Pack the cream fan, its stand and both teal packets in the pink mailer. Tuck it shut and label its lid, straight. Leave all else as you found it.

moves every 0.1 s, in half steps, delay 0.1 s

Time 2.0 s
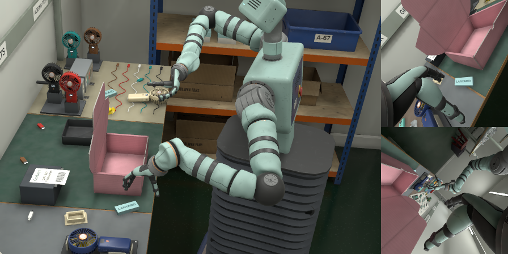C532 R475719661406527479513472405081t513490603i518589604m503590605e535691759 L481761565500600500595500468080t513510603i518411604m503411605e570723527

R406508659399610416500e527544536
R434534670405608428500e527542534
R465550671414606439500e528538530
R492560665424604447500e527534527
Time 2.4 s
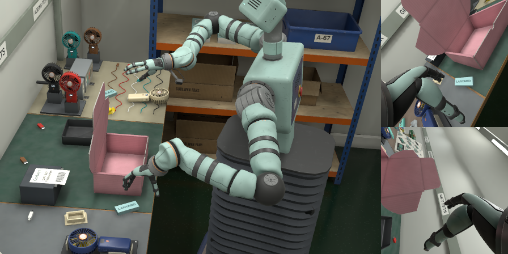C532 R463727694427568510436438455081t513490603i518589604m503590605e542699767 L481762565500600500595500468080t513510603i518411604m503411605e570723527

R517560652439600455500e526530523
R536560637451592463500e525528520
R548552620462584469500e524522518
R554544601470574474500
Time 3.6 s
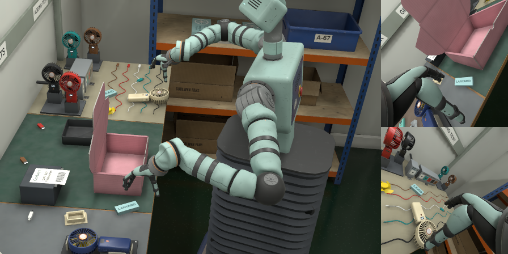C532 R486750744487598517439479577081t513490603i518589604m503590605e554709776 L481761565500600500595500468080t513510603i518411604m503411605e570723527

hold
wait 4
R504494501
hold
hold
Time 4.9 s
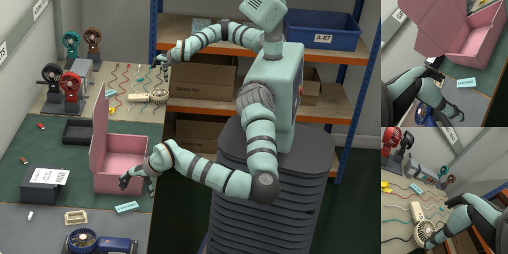C532 R486749744487598517439479577081t513490603i518589604m503590605e554709776 L474762564498600498590501456073t513504605i518419606m503418605e562723527

L444502497494532506500t500495500i500504500m500505500e441510509
L444502497496532507500i500501500m500501500
L444500497496532507500t500485500i500510500m500506499
L446500498496532507500t500497500i500501500m500501500
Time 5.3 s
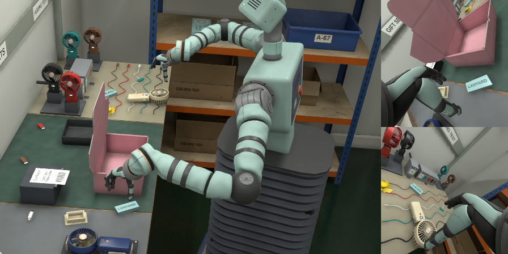C532 R486749744487598517439479577081t513490603i518589604m503590605e554709776 L459764563492600496574503433058t513496605i518425606m504424605e549725529

L446502498494532506500t500501500
L444502497494532506500
L445502495494532506500
L445500495496530507500
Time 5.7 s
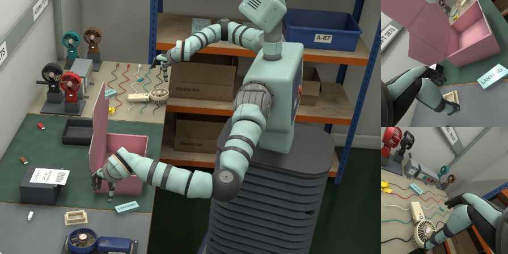C532 R486749744487598517439479577081t513490603i518589604m503590605e554709776 L446765562487599494555502416059t513496605i518425606m504424605e535727534

L444502497496530507500
L446502498494532506500
L453500498494528506500
L459500498494524505500
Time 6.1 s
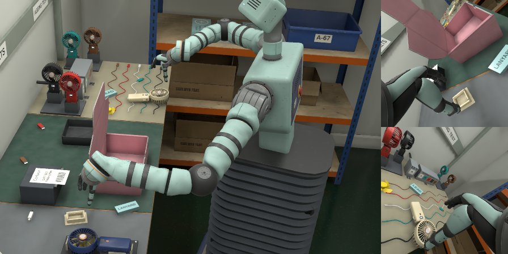C532 R486749744487598517439479577081t513490603i518589604m503590605e554709776 L434766561482598495534501406059t513496605i518425606m504424605e520728543

L471498497497516503500
L485496500497510503500
L496496501
hold
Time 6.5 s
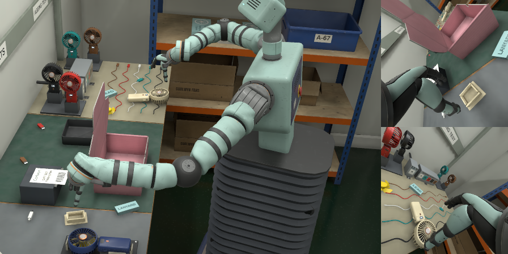C532 R486749744487598517439479577081t513490603i518589604m503590605e554709776 L429767560480598495525500403059t513496605i518425606m504424605e513727548

hold
hold
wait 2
L505492504
hold
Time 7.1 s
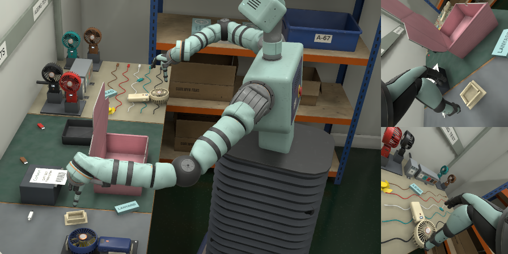C532 R486749744487598517439479577081t513490603i518589604m503590605e554709776 L429767561480598495525500403059t513496605i518425606m504424605e513727547

hold
hold
L506532502
L505566504
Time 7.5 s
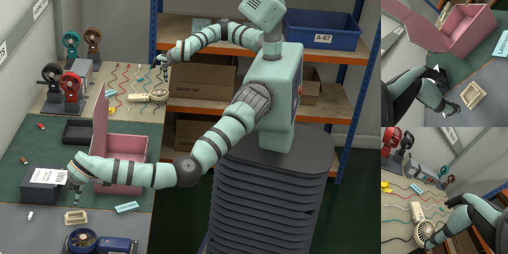C532 R486749744487598517439479577081t513490603i518589604m503590605e554709776 L429767561479598495525500403059t513496605i518425606m504424605e514729548

L505572504500502500500
L505562504
L504552501
L504542501
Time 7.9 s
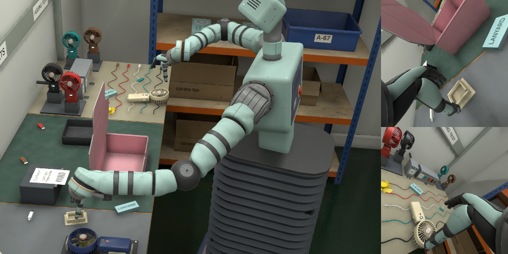C532 R486749744487598517439479577081t513490603i518589604m503590605e554709776 L430784561480598495524500403059t513496605i518425606m504424605e513735552

L504522501
hold
hold
Lt500498500i500502500m500503500
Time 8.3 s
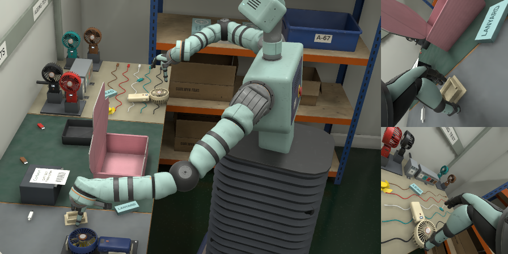C532 R486749744487598517439479577081t513490603i518589604m503590605e554709776 L430788561480598495524500403059t513496605i518425606m504424605e513736553

Lt500493500i500507500m500508500
Lt500489500i500511500m500512500
Lt500489500i500511500m500512500
Lt500490500i500512500m500512500
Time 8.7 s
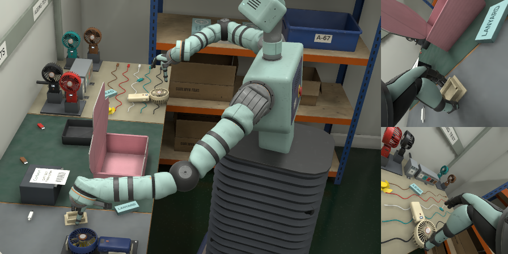C532 R486749744487598517439479577081t513490603i518589604m503590605e554709776 L430788561480598495524500403037t513486605i518436606m504437605e513736553

Lt500490500i500506500m500505500
Lt500501500i500501500m500500499
L504498501t500496499i500503499m500501499
Lt500492498i500506499m500503499
Lt501489498i500507498m500504499
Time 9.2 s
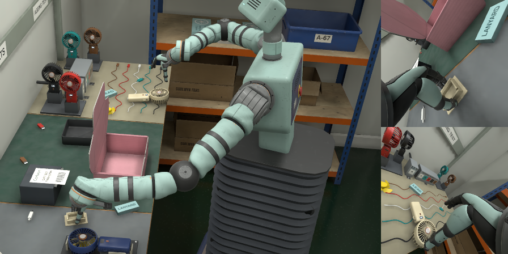C532 R486749744487598517439479577081t513490603i518589604m503590605e554709776 L430788561480598495524500403034t513485605i518439605m503438605e513736553

hold
Lt501488498i500508498m500505499
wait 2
L510460503500498500500
L522428503500496500500
L552428508500486500500
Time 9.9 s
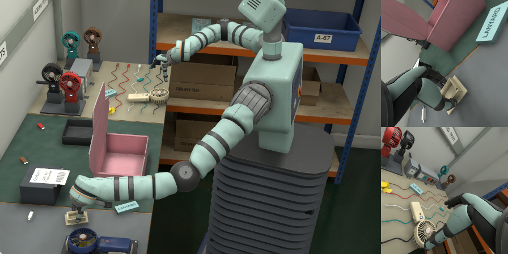C532 R485749744487598517439479577081t513490603i518589604m503590605e554709776 L431783561480598494525500403034t513485605i518439605m503439605e516734549

L577440516500478500500
L586444525502474501500
L583446537502474501500
L569446553503474499500e558470464
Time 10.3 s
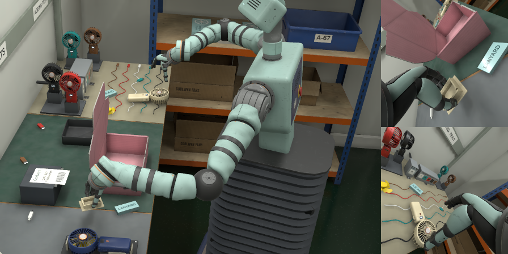C532 R486749744487598517439479577081t513490603i518589604m503590605e554709776 L449769566480598490543500410034t513485605i518439605m503439605e536729534

L554446569503472499500e530468478
L536456585503472499500e504468489
L524466596502472501500e477470499
L516476602500474500500e457484511
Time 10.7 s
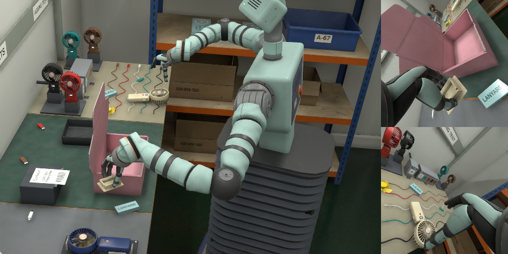C532 R486749744487598517439479577081t513490603i518589604m503590605e554709776 L457761581483598487560500420034t513485605i518439605m503439605e538722531

L513484605500476500500e442498524
L511488606502476501500e432512535
L509494605503476499500e424528549
L506496607503476499500e419540565
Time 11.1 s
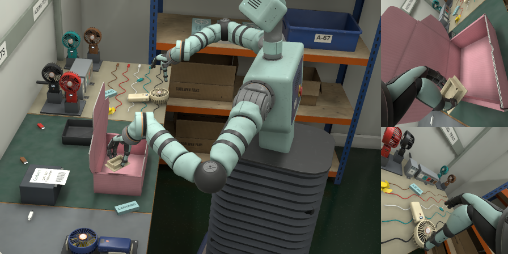C532 R486749744487598517439479577081t513490603i518589604m503590605e554709776 L459758604486598483574499432034t513485605i518439605m503439605e524724538

L506496609502474501500e418544581
L505498611502474501500e420544594
L507498611502476501500e425540604
L508496609502476501500e434534611
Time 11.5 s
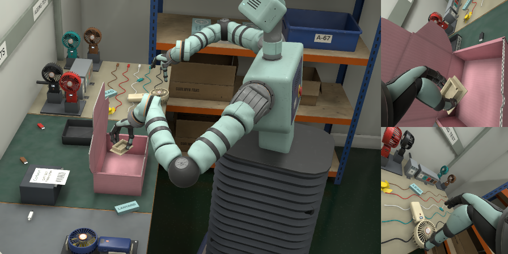C532 R486749744487598517439479577081t513490603i518589604m503590605e554709776 L459759628490598482585499448034t513485605i518439605m503439605e506733558

L506496607502476501500e444528617
L505498596500478500500
L506498582499482502500
L505496556501488503500
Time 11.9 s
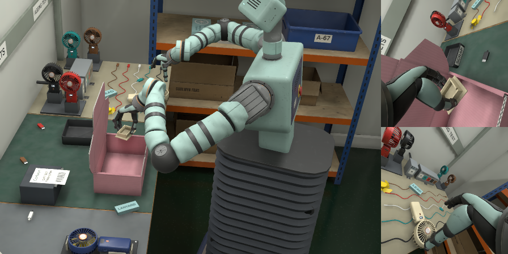C532 R486749744487598517439479577081t513490603i518589604m503590605e554708776 L460759652493598480594500465034t513485605i518439605m503439605e496737582

L504496533502492501500
L504498514
hold
hold
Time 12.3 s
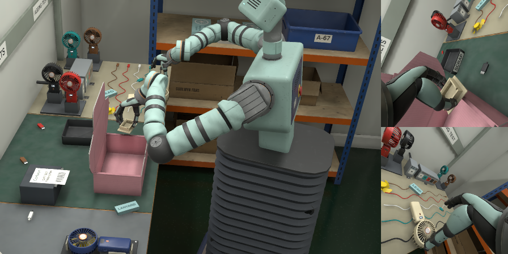C532 R486749744487598517439479577081t513490603i518589604m503590605e554708776 L461759657493598480595500468034t513485605i518439605m503439605e495738587

hold
hold
L501498496
L499498496
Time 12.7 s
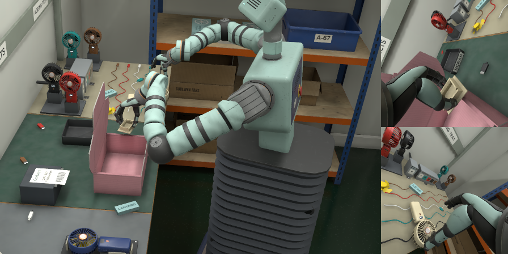C532 R486749744487598517439479577081t513490603i518589604m503590605e554708776 L460759656493598480595500468034t513485605i518439605m503439605e495738587

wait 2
L503496499
hold
B500501504
B501503517
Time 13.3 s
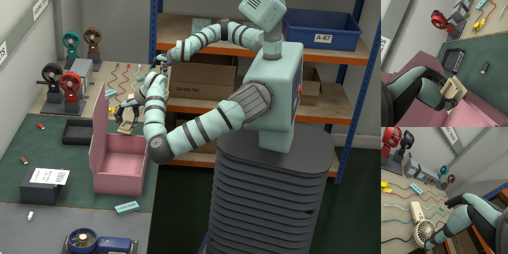C532 R485749744487598517439479576081t513490603i518589604m503590605e553708776 L460759656493598480595500468034t513485605i518439605m503439605e495738586

B503506535
R499496496500500500500 B504508550
B504510559
B505511563
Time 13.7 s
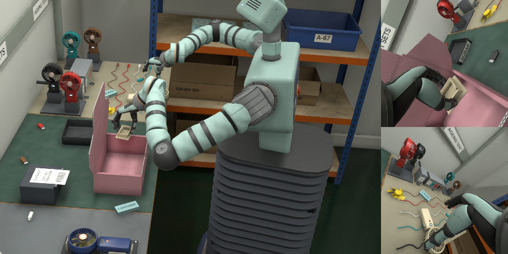C532 R471749725485598514429479567081t513490603i518589604m503590605e534709766 L458759634496598479598500482034t513485605i518439605m503439605e503738570

R505496497 B505510560
B503508549
B502506534
B501503517
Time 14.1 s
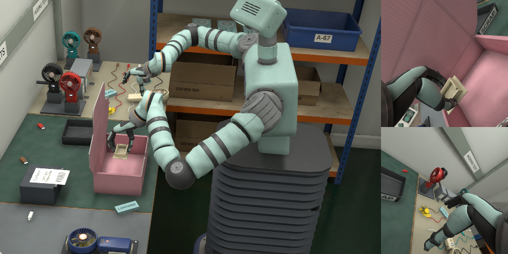C532 R460749703483598512420479557081t513490603i518589604m503590605e515708753 L460759612499598479600500496034t513485605i518439605m503439605e514738554

hold
hold
hold
hold
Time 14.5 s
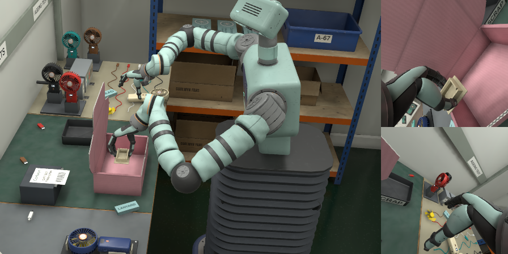C532 R459749701483598512419479555081t513490603i518589604m503590605e514709752 L461759610499598479600500498034t513485605i518439605m503439605e515738553

hold
hold
hold
hold
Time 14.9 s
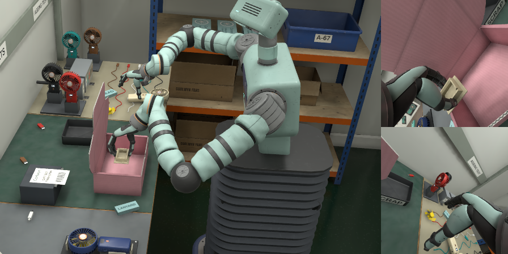C532 R459749701483598512419479555081t513490603i518589604m503590605e514709752 L461759610499598479600500498034t513485605i518439605m503439605e515738553

L501530504
L501562509
L502572507500502500500
L501572503
